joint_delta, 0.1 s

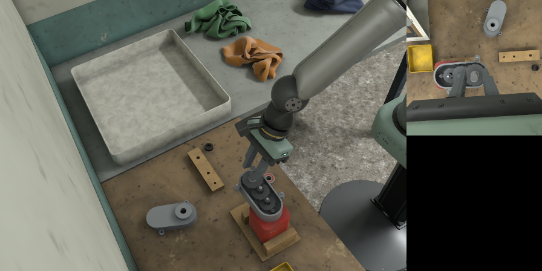R joints -5 18 -17 118 23 24 149, 551 -74 210, 39 0 -92, 2 -100 1, 29. Torso joints 540. Camera 832 335 987, -23 -57 -79, -87 48 -9

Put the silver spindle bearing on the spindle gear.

R487466479501478531521500
